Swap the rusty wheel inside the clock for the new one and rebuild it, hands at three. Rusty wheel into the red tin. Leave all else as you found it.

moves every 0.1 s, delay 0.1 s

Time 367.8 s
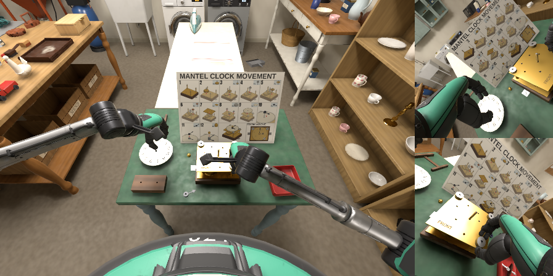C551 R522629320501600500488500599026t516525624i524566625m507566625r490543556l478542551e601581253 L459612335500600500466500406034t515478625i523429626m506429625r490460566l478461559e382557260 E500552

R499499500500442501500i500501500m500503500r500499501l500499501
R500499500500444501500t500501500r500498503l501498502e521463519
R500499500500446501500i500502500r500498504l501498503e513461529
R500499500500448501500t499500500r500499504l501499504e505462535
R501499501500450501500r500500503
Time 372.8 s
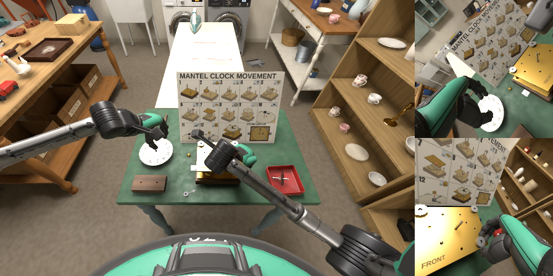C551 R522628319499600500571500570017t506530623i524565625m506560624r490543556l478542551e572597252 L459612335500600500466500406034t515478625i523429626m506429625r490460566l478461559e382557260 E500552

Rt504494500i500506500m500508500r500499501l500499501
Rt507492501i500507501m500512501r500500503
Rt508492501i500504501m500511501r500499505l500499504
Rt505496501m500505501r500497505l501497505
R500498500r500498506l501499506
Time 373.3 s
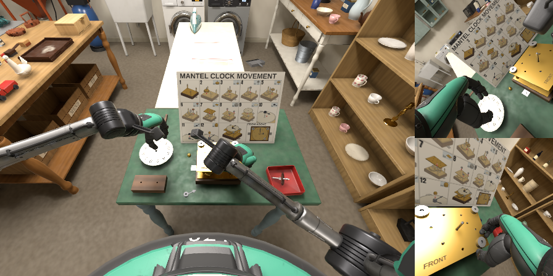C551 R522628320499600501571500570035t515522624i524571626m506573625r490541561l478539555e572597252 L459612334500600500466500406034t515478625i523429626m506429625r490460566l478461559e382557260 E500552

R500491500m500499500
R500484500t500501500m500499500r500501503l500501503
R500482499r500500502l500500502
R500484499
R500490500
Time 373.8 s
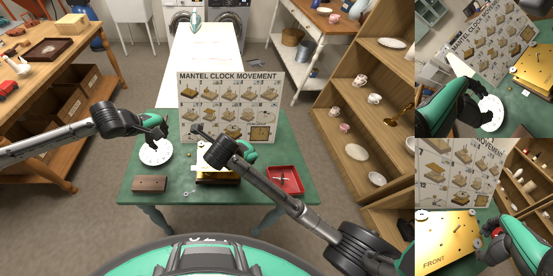C551 R522622319499600501571500570034t515522624i524571626m506572625r490541566l478539559e571597254 L459612335500600500466500406034t515478625i523429626m506429625r490460566l478461559e382557260 E500552

hold
hold
hold
R514496506500488500500 L517502504
R528493511500476500500 L535505509499499500500
R540491515500467499500 L553508514
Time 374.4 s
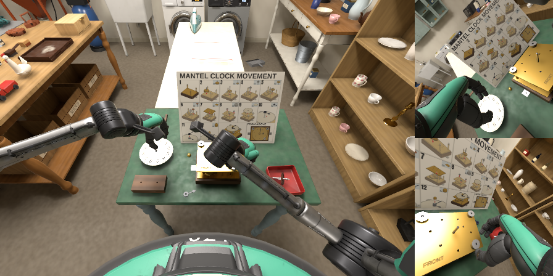C551 R525620321500600501564500577034t515522624i524571626m506572625r490540566l478539559e580594253 L464612336501600500466500406034t515478625i523429626m506429625r490460566l478461559e387561265 E500552

R544490517500463500500 L560508516500499500500
R546489518500461500500 L561508516501499500500
R545489517501461500500e564451483 L554508514501498500500e546517529
R543489516501461500500e557445485 L537511509
R541488516500463501500e547444488 L519513505
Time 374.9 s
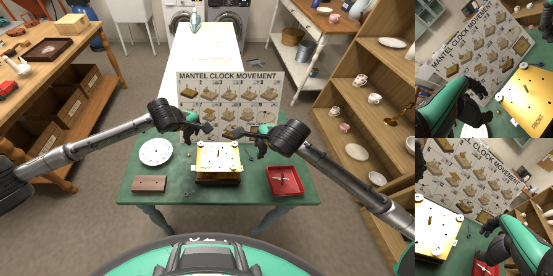C551 R546615329501600500504500600034t515522624i524571626m506572625r490540566l478539559e610574246 L491617343500600499468499405034t515478625i523429626m506429625r490460566l478461559e408571279 E500552

R533489514500470501500 L506510502
R524492511501479501500
R513496505501489501500
hold
hold
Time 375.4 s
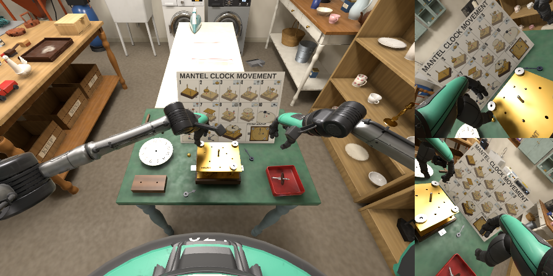C551 R559612334500600501466499594034t515522624i524571626m506572625r490540566l478539559e619561243 L494620343500600500468500405034t515478625i523429626m506429625r490460566l478461559e410573279 E500552

R500500500
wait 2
L500508500
L500517500
L500520499
L500516499
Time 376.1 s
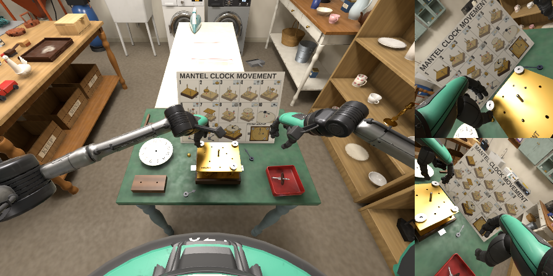C551 R559612334499600501466499594034t515522624i524571626m506572625r490540566l478539559e619561243 L494625343500600500468500405034t515478625i523429626m506429625r490460566l478461559e411574278 E500552

hold
L500503500
hold
Lt500494500i500507500m500504501
hold
Lt500494500i500507499m500505500
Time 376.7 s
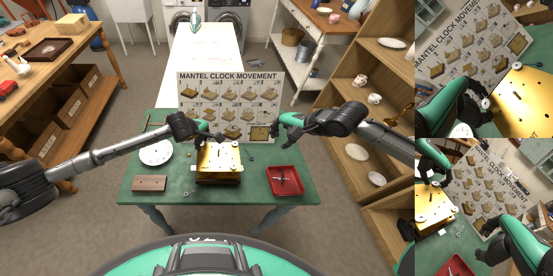C551 R559612334499600501466499594034t515522624i524571626m506572625r490540566l478539559e619561244 L494627344500600500468500405030t515476625i523432626m506430626r490460566l478461559e411575278 E500552

Lt500495500i500507500m500506500
Lt500495500i500506500m500506500
Lt500495500i500501500m500505500
Lt500499499
Lt500493498i500506498m500503498
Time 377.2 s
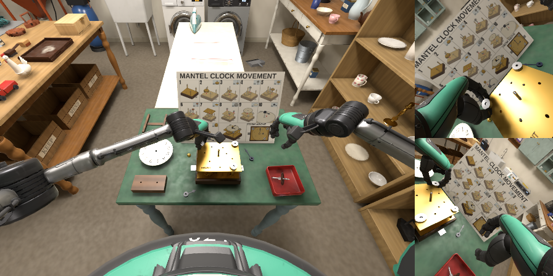C551 R559612334499600501466499594034t515522624i524571626m506572625r490540566l478539559e619561244 L494627344500600500468500405020t515472625i524437626m506437626r490460566l478461559e411575278 E500552

Lt501488496i499510497m500505497r500500497l501499498
Li499509498l501499497
L500500499r500500497
Lr500500497l501500498
Lr500500497l501500498
Lt501488497m499505498l500500498
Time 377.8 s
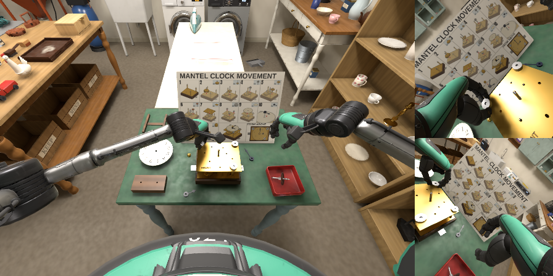C551 R559612334499600501466499594034t515522624i524571626m506572625r490540566l478539559e619561243 L494627343501600500469500405017t515470624i524439626m506438625r490460561l479460555e411575278 E500552

Li498508497r500500497l500500498
L500500499500504501500t501486496i498509497m500506498l500500498
L500500500500522501500r500499497l500499498
L500501499499542501500t501485496i499510497m500507498l500499498
L500501499499550500500m500506498e485472512
L500501499499549499500
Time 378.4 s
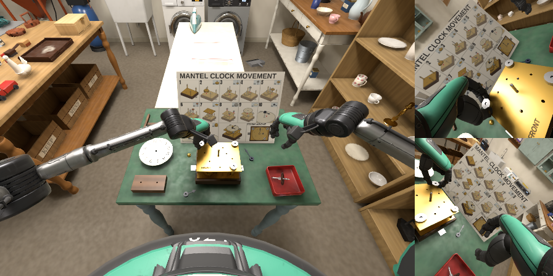C551 R559612334499600501466499594034t515522624i524571626m506572625r490540566l478539559e619561244 L494627343499600500429499429016t519470624i524439626m506438625r490459557l478459552e407568281 E500552

L499501500499546499500t495485495r500499499l500499499
L499501499499546500500
L500501498499547500500t492486495m500504498
L500501499499551500500t490486496i498511497r499498499
L499501500499555500500
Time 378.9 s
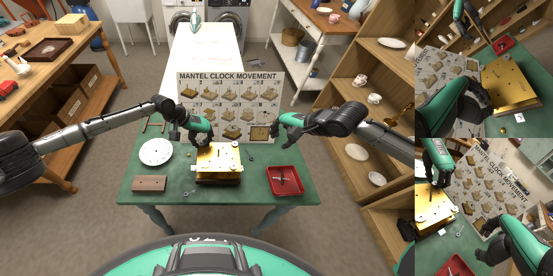C551 R559612334499600501466499594034t515522624i524571626m506572625r490540566l478539559e619561244 L494628343500600500400500493014t522468624i524440626m506438625r490459556l478458551e413564288 E500552

L499500501500543499500t488487496i498507498m500507497
L500500502500522499500
L500499503500506500500
hold
hold
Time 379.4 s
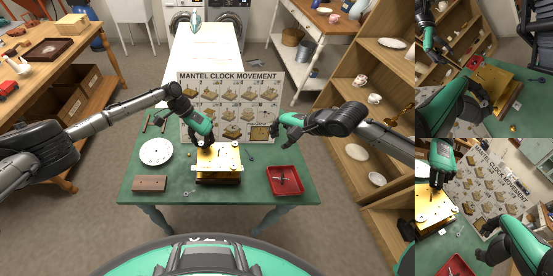C551 R559612335499600501466499594034t515522624i524571626m506572625r490540566l478539559e619561244 L494628343501600499408501540012t521467624i523442625m506437625r490457556l478458551e423563293 E500552

Lt493493498i500503499m501506498
Lt498498500i500501500m500501500
Lt500501500i500499500m500499500
Lt499502500i500498500m499498500
Lt498502500i499498500m500498500
Lt498503500i499498500m500498500
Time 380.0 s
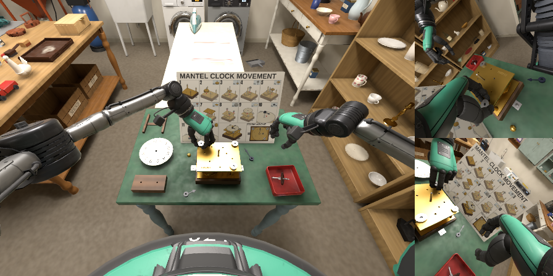C551 R559612334499600501466499594034t515522624i524571626m506572625r490540566l478539559e619561244 L494628343501600500408501540016t523469624i524440626m505435626r490457556l478458551e423563293 E500552

Lt497507500i500491500m500494500r500501502l500501501
Lt494510500i500488499m500494500r501503503l501503503
Lt494508500r500502506l501502505
Lt496503500i500496500m501498500r500501504
L500500499t498500500r500500503l500500502
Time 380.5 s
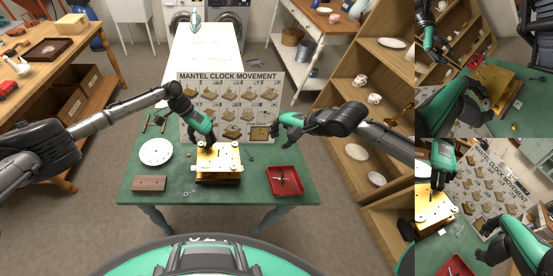C551 R559612334499600500466499594034t515522624i524571626m506572625r490540566l478539559e619561243 L494627343501600500408501540036t516479624i524427625m506429626r490460561l479461555e423563292 E500552

Lt499499500i500502500r500500502l500499503
L500498500r500500502
L500490500i500501500r500500502
L500483500r500500502l500500502
L499481500r500500502e494490503
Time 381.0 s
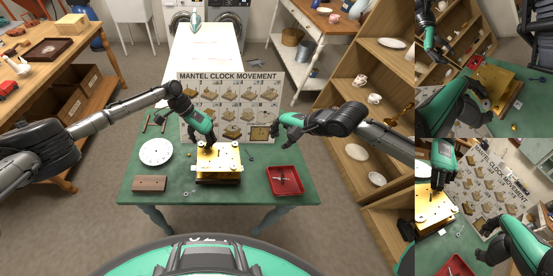C551 R559612334499600501466499594034t515522624i524571626m506572625r490540566l478539559e619561243 L494625343501600500408501540034t516478624i524429625m507429626r490460564l478460558e422562293 E500552

L499485500r500500502
L500491500l501501500
Ll501501500
hold
hold
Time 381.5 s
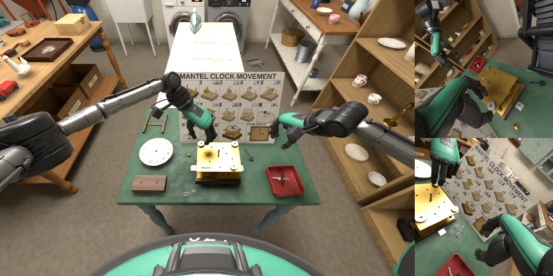C551 R559612334499600500466499594034t515522624i524571626m506572625r490540566l478539559e619561243 L494620343500600500408501540034t516478624i524429625m507429626r490460566l479461559e420560293 E500552

Li500499500
Lt499505501i499493502m499506497
Lt499516502i497481502m498521482
Lt500527500i494473500m499526465
Lt500528498i493474497m501521459
Lt500520497i494484496m501508471
Lm501501483
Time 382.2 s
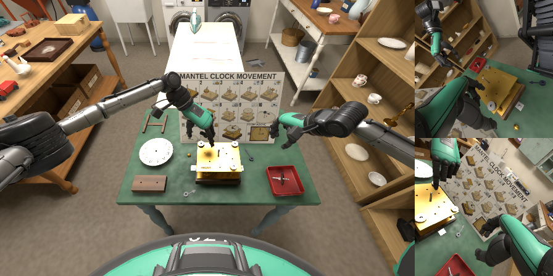C551 R559612334499600501466499594034t515522624i524571626m506572625r490540566l478539559e619561243 L494620343500600500408501540067t515509624i516398625m506457582r490460566l479461559e421560293 E500552

Lm500500492
hold
Ri500501500
Rt500495501i499507501m500494497
Rt500483502i497519502m499479483
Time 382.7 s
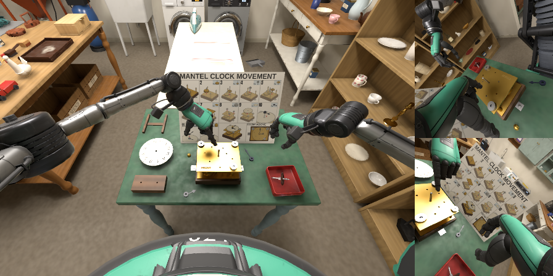C551 R559612334499600501466499594035t515522624i523573626m506570625r490540566l478539559e619561243 L494620343500600500408501540071t515512623i515397624m506457575r490460566l479461559e421560293 E500552

Rt500472500i494528499m499475466
Rt501471498i493527497m500480458
Rm501491470
Rm501497485
Rt500497499m501499494
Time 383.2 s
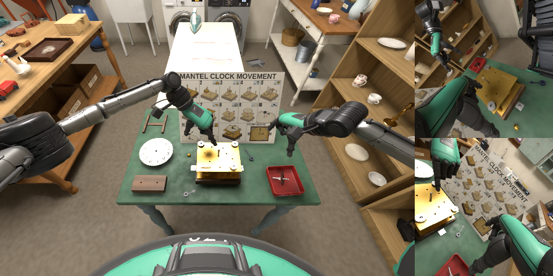C551 R559612334499600501466499594070t515489623i516605624m506543578r490540566l478539559e619561243 L494620343500600500408501540071t515512623i515397624m506457575r490460566l479461559e421560293 E500552

Rm500501496
Rm500501497
hold
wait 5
R483501502500503501500t500510502i499489502 L482498503498487501500t500491501i500505501
R465502504499507503500t500515502i499484502 L463497506496474501500t500485501i500511501
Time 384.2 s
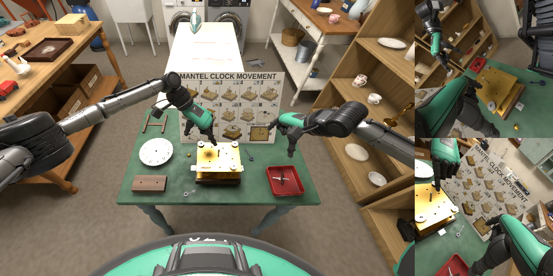C551 R559612334499600501466499594072t515488623i516605624m506544575r490540566l478539559e618562244 L494620343500600500408501539070t515512623i515397624m506457575r490460566l479461559e418560292 E500552

R446502505499510505500t500515501i500484501 L446500509494464500500t500485501i500512501
R437502505499512505500t500511500i500489500 L441505509494461499500t500487500i500507499
R433503506499512505500t500509500i500490500 L438513509494459497500t500487500i500507499e454497467
R434504506499512505500t500512500i500488500 L440519508494459496500t500486500i500509499
R435505506499512506500t500512500i500489500 L441522508494459496500t500487500i500512500
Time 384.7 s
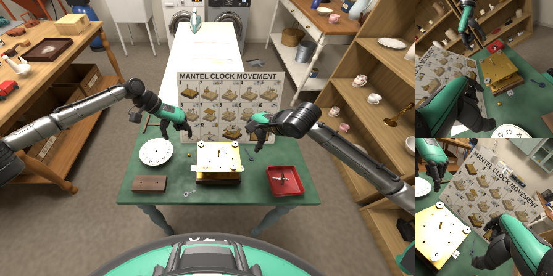C551 R531613337491600499484499599041t515508625i515583626m506544575r490540566l478539559e598583257 L467623348505599490403503475040t515490624i515412625m506457575r490460566l479461559e396559278 E500552

R436507506500513506500i500488500 L441522509495459496500t500490500i500512500
R437512506500513505500t500509500i500495500 L440522509495459496500t500492500i500512500
R437517506500512505500t500504500 L440523508495459496500t501500500i500503500
R437521506501511506500t500504499i500494499m500500499e447511510 L441522507495460496500t501493499i501508499m500500498r500500498l500500498
R438523506501511506500t500501500i500497500m500500499e447507507 L446522507495463496500t500499500i500504500m500499500r500500501l500500501
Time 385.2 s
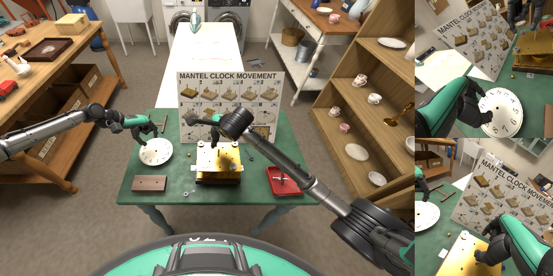C551 R498619341481598501506500600022t515521625i515572626m506544574r490540566l478539559e569592265 L437634352520597489444503417021t515478624i515427625m506457574r490460566l479461559e385558264 E500552

R439524505501512505500t500503499i500497499e446503505 L462520505497474497500t500497499i500505499r499500500l500499500
R442526505501512505500t500510498i501492498m500500499r500500498l501500499 L480518503499486499500t500491498i500509498m500500498r500500498l500499499
R452534504501510504500t500501500i500499500m500500501r500500501l501500500 L493512501499494500500t500499500i500501500m500500501r500500501l501500500
R465540503501506504500t500505499i500495499m500500499r500500499l500500499e473494506 Lt500494499i500505499m500500499r500500499l500500499
R482537501501503502500t499496501i499505501m500500501r500500501l500500501e491492511 Lt499505501i499495501m500500502r500500502l500501501
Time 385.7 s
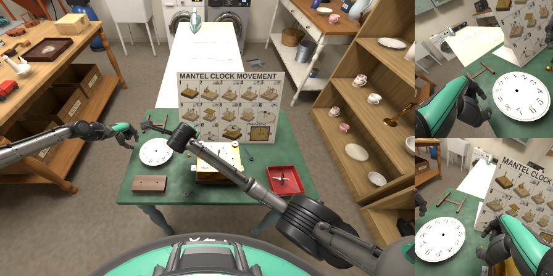C551 R469633343475597506524500597012t515527624i516565625m506543573r490540565l479539559e545592267 L424643354527596493475500403010t515471623i516434624m506457573r490460565l479461559e385559262 E500552

R495528502501502501500e501493511
R501516501t500497501e503497506 Lr500500501
hold
hold
hold
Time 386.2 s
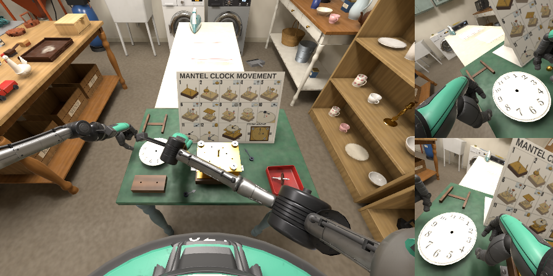C551 R466643344473596508526500596017t515524624i515569625m506543574r490540566l479539560e545590270 L424642354527596493475500403016t515475624i515431625m506457574r490460566l478461559e384559262 E500552

hold
hold
hold
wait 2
R500508500500499500500e502498504 L501508500
R501516500e503495507 L503515500500499500500
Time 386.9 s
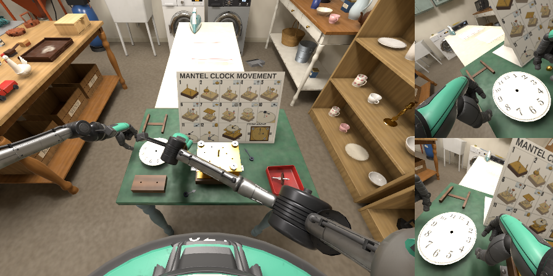C551 R466645344473596507526500597017t515524624i515569625m506543574r490540566l479539560e545590271 L424645354527596492475500403016t515475624i515431625m506457574r490460566l478461559e385559262 E500552

R501518502500499500500e502495507 L505518499
R499514502e499495506 L506514500
R496509502500499500500e496495506 L507510498500499500500
R493503501e494494507 L508503498
R491499501e493494507 L509500498
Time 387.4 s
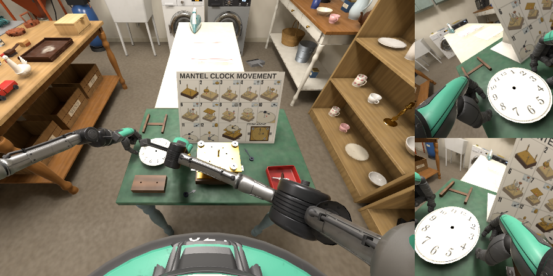C551 R464650344473596507524500597017t515524624i515569625m506543574r490540566l479539560e544587274 L427650354527596493476499403016t515475624i515431625m506457574r490460566l478461559e387562263 E500552

R491499502e493494506 L509499498e499496502
Re495496504
L502499500
Lt501501501
Lt502501501i500501501
hold
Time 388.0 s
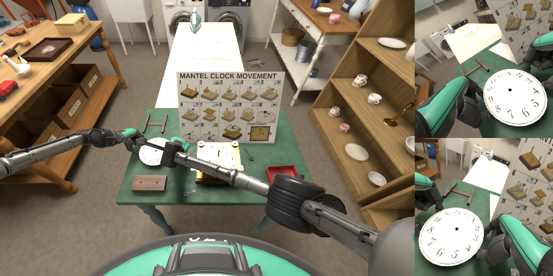C551 R463650345473596507524500597017t514524624i515569625m506543574r490540566l479539560e542585276 L429650353527596493476500403017t513476624i515430625m506457574r490460566l478461559e387561264 E500552

Rt502500500 Lt503501500
Li501501500
R499497500t503500500i500501501 L502498500
R499495500e502497503 L502495499t503500500
R498491500e503495506 L502492499
R498488500t503501500e504494507 L502489499
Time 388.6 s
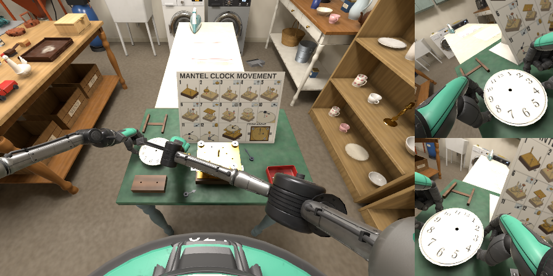C551 R463649345473596507524499597018t514524624i515570626m506543574r490540566l479539560e543585277 L429649353527596493476500403018t515476624i515430626m506457574r490460566l478461559e386560264 E500552

R498486500t504501500i500500499e505495507 L502487500i500501499
R499485499 L502485500
R499487499i500499499 L502488499
L502493499t502499500
L502497500500500500500
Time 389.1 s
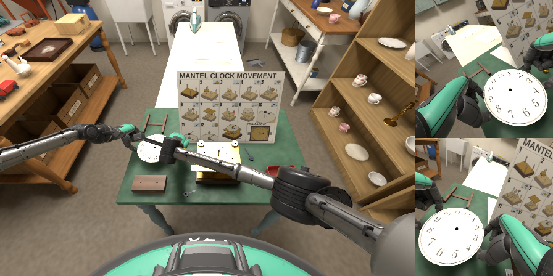C551 R463643345473596507524499597017t514524624i515569625m506543574r490540566l479539560e545583279 L429643353527596493476500403017t515476624i515431625m506457574r490460566l478461559e384558263 E500552

Rt504501500 L502499500
hold
Lt503499500
hold
Rt505500501i500500501
hold
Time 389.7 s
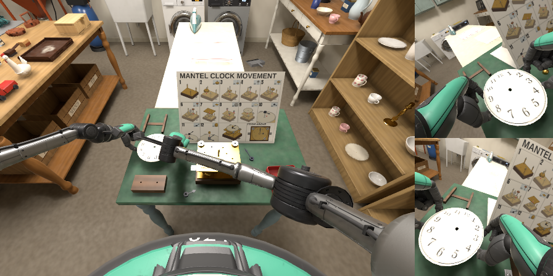C551 R463643345473596507524500597017t514524624i515569625m506543574r490540566l479539560e545583279 L429643353527596493476500403017t515476624i515431625m506457574r490460566l478461559e384558263 E500552

R500496500 L503497499
R506485498500499501500t505501500 L509486498
R514473496500498501500 L517474495500499500500i501501501
R523466495500498500500t505501499 L526466492500497500500
R529464494500497500500i500499499 L532465489500497500500
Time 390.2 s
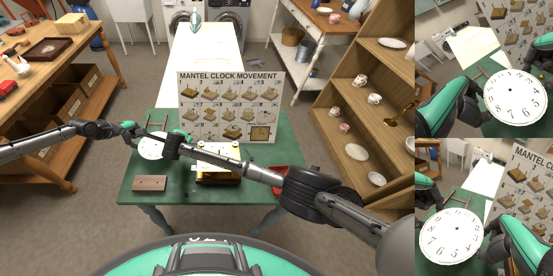C551 R468635344473596507523500597017t515524625i515570626m506543574r490540566l479539560e554583280 L434635351527596493478499402017t515475624i515430626m506457574r490460566l478461559e382554261 E500552

R534468492500496500500e542494502 L537468488500497500500i500502500
R538472491500496500500t504501500 L541472487500496499500t503500500
R541476491500496500500 L544476486500496499500i500502499
R542478491499495500500 L544478485500496500500
R542480491499495500500 L545479485500495500500
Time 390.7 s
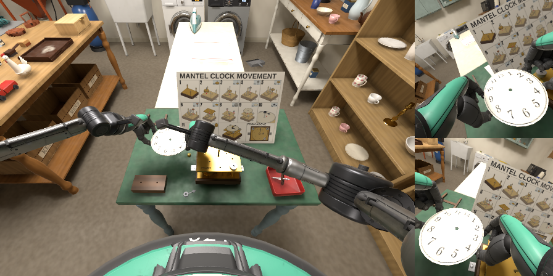C551 R487622340473596505516499599017t516524624i515569625m506543574r490540566l479539560e576580278 L453621345527596495485500401017t515476624i515431625m506457574r490460566l478461559e381553261 E500552

R543481490500495500500t503501500e545486489 L546480485500495499500
R543481490500495500500 L546481485500496499500t503500501
R543481491500495500500 L546481485500496500500e514510517
R543483491499495500500 L546483485500495500500
R543487490499495500500 L547487485500495500500t503499500
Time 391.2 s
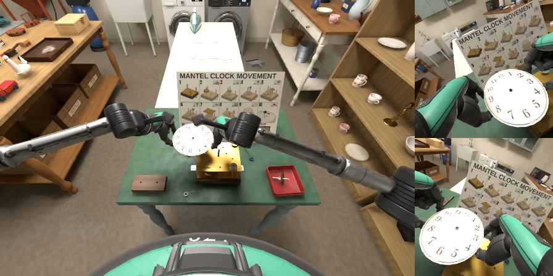C551 R509613335472596503508500600017t515524624i515569625m506543574r490540566l479539560e598572271 L474612338527596498493500400017t515477625i515431625m506457574r490460566l478461559e387558268 E500552

R542498490500495500500 L546499484500495500500i499500500
R540510491500495500500 L543510485500496500500
R529517493t503501500 L533517488500497499500
R517517495i500500501 L521517493t504498499
R506512497500499500500 L509512497
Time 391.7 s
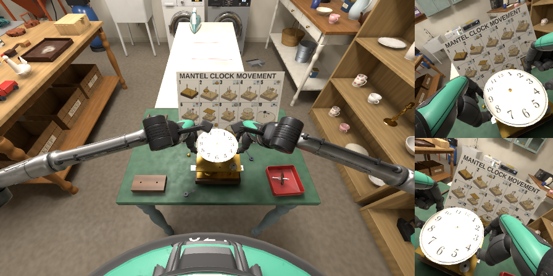C551 R526617331472596501502500600017t515525624i515569625m506543574r490540566l479539560e611565260 L491617332528596499499499400017t514476625i514431625m506457574r490460566l478461559e398568274 E500552

hold
Ri501499500
Ri501499499 Li501500500
Rt503500501 Lt505499500
hold
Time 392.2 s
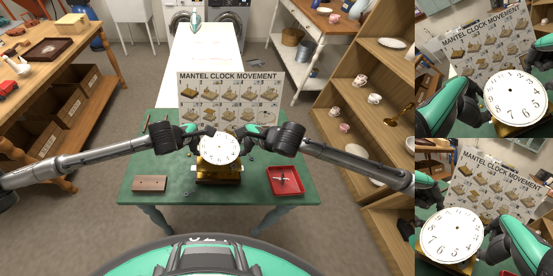C551 R527619331473596500501500600017t515525624i515570625m506543574r490540566l479539560e612565259 L492618332528596499499500400017t515475624i515431625m506457574r490460566l478461559e399569273 E500552

Rt502500501i500499500
Rt502500500
Lt504500501
hold
hold
R499502500500498500500i500498500 L503503498500498500500e502500502
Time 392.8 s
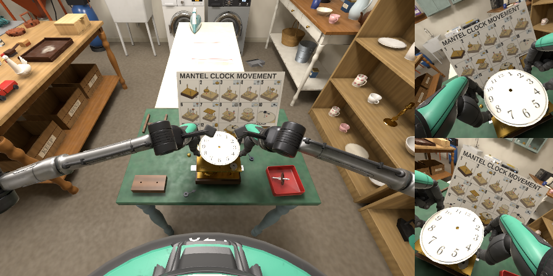C551 R527619331473596500501500600017t515524625i515570625m506543574r490540566l479539560e612565259 L492618332528596499499500400018t515476625i515431625m506457574r490460566l478461559e399569273 E500552

R499505501500497500500 L503506498500497499500
R498507501 L502508498i499500500
R497509500t503500499 L501510499
R498512499 L501513499t504499499
R498514499e498503501 L502514500
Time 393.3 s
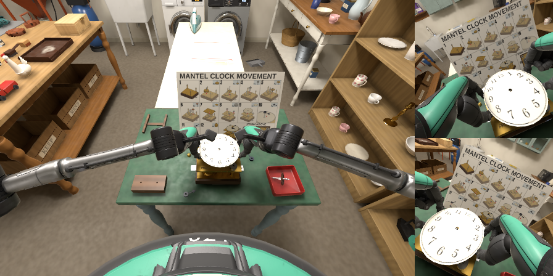C551 R527624332473596499499500600017t515524624i515569626m506543574r490540566l479539560e611566259 L492624331528596500502500400017t515476624i515431625m506457574r490460566l478461559e400570273 E500552

R498510499t503500500i501499499 L502510500t504499499
hold
hold
Rt502500501i500499500
Rt501507499i501493499m500500499r500500499l500500499 Lt504498500i500500499
Rt502513497i502487497m500500497r500500497l500500497
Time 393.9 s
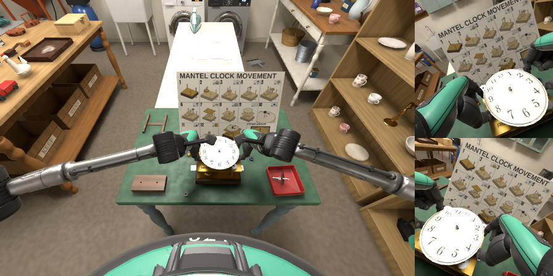C551 R527626332473596500499500600017t515524624i515569625m506543574r490540566l479539560e611566259 L493625331528596500502500400017t515476624i515431625m506457574r490460566l478461559e400571272 E500552

Rt502516496i502484496l501500497 Li501500500
Rt501509498i501491498m500500497r500500497 Lt502497500i501504500
Rt501500500i500499500m500500497r500500497l501501498 Lt501491498i502510498m500500497r500500497l501499498
Rt501495502i500504502m500500497l500500498 Lt501484496i502517496
Rt501494502i500505502m500500497r500500497l500500498 Lt502486497i502514497m500500497r500500497l501499497
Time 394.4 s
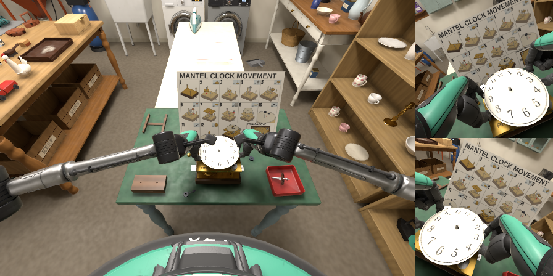C551 R527626332473596500499500600003t514534622i516560623m507544569r490540561l479540556e611566259 L492625331528596500502500400007t515469623i516438624m506457572r490460564l479461558e400571272 E500552

Rt501495501i499505501m500500497r500501498l500500498 Lt501494499i500505499m500500497r500500497
Rt501495501i499505501m500500499l500501499 Lt501502501i500497501m500500497r500500497l500500498
R498502499501500502500m500500501r500501501l500501501 L501499499501500502500t500505501i499495501m500500497r500500497l500500498
R499506499502500505500t502497501i500503501m500500503r500500502l500500502 L501498499502500506500t501506502i500494502m500500497r500500497l500500498
R500508499502500505500t502497501i500502500m500500503r500500503 L500500500t501506501i499495501r500499498l500499498
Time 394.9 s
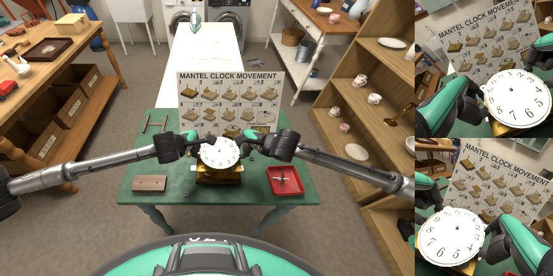C551 R527627332471596500499499600011t514529624i515566625m507543567r490541560l479540555e611567258 L492625331527596501502500400004t514467622i516439624m506457568r490460561l479460555e401571273 E500552

R501507499m500500503l500499502 L500503500501501503500t501505501i499496501m500499499l500499500
R501504499501500501500i500501500r500500502 L498505500i500497501m500499501r500499501l500500501
R502504499m500500502 Lt501503501m500500503r500500502l501501502
Rt500498500l500500501 Li500498500r500500503l501501502
Rr499499501 Lm500500503l501501502
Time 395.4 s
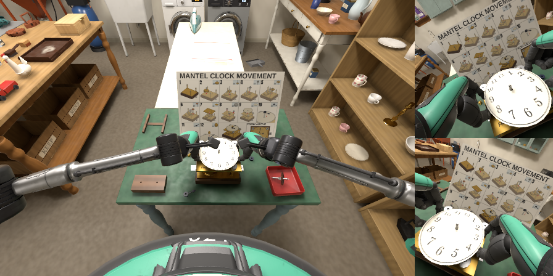C551 R527628332467594502499497600013t516528624i515568625m507543571r491541563l478539557e612567257 L492627331523597502501502400013t515473624i516433626m506456568r490459561l479460555e401572273 E500552

Lm500500502r500500502l500500502
Rt499497501i500501500m500500502r500500502l500500502 Lt500502500i499498500m500500502r500500502l500500502
Rt499496501r500500502 Lm500500502r500500502l500500502
Rm499500502 Lm500500502r500500502l500500502
Rt499495501l501500501 Lm500500502r500500502
Lm500500502l500500501
Rt499494501
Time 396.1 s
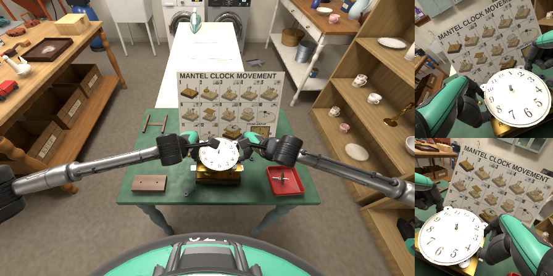C551 R527628332467594502499497600015t516526624i515569625m506543574r490540566l479539560e612567256 L492627331523597502501502400017t515475624i515431625m506457574r490459566l478461559e401572273 E500552

Rt498494501
Rt498493501
R500502499 L500498500
R498499499t498493501 L502496500
R497498499t498493501 L503494500
R498498499
hold
L501499500
